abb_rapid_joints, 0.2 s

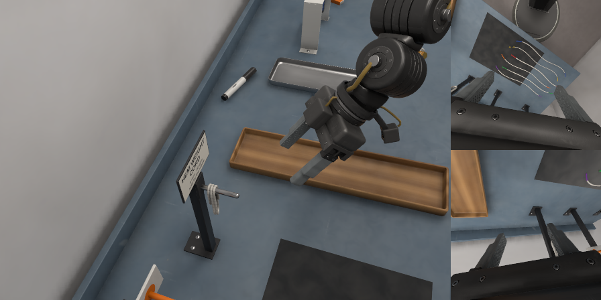R joints 8 97 -40 138 -21 -33 107, 400 -430 1032, 62 12 -77, -11 99 7, 75. L joints 130 -5 -87 115 -69 35 -142, 312 -48 1251, 0 0 -100, 0 100 0, 110. Torso joints 847. Camera 470 -19 1563, 6 -64 -77, -100 0 -9
T_ROB_R: MoveAbsJ [7.8,97.0,-40.0,138.0,-21.2,-32.8,107.4], vmax, fine, tool0;
T_ROB_R: g_MoveTo 75.0;
T_ROB_L: MoveAbsJ [130.2,-5.3,-87.5,115.4,-68.7,34.8,-141.6], vmax, fine, tool0;
T_ROB_L: g_MoveTo 110.0;
Set_torso [846.8];

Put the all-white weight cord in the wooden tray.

T_ROB_R: MoveAbsJ [4.7,92.1,-54.2,138.1,12.0,-39.4,81.9], vmax, fine, tool0;
T_ROB_R: g_MoveTo 69.0;
T_ROB_L: MoveAbsJ [130.3,-5.4,-87.4,115.3,-68.7,34.8,-141.6], vmax, fine, tool0;
